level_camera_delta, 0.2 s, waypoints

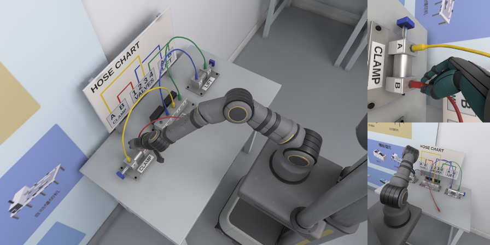R -257 1058 524, -4 87 50, -100 -1 -6, 0, tips 11 33 104, 20 49 106, 3 42 104. Base. Camera 1152, -6 86 50, 100 7 0

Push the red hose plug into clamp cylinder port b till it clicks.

R500501501500500499500t502498499i500502499m502507500 B501501500
